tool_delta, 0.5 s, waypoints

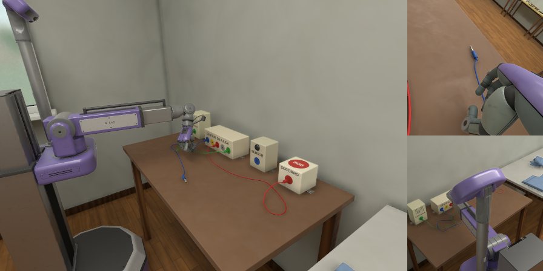R -90 492 1100, 20 98 0, -41 9 -91, 6, tips 17 30 104, 18 66 105, 7 36 87, -8 32 78, -18 32 70. Base. Camera 549, -2 34 94, 100 5 0

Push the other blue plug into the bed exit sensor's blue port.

R516622505491507570501t500499500i499500500m500500500r500500499l501501500
